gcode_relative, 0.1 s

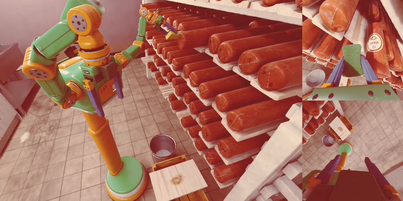R 336 -181 1332, 0 0 -100, 0 -100 0, 80. L 243 549 1327, 74 31 -59, 67 -31 68, 47. Camera 626 -418 1617, -41 66 -63, 88 48 -7

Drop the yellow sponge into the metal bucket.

T2 G91 G1 X0.0 Y0.0 Z0.0 A0.0 B0.0 C0.0 S45.0
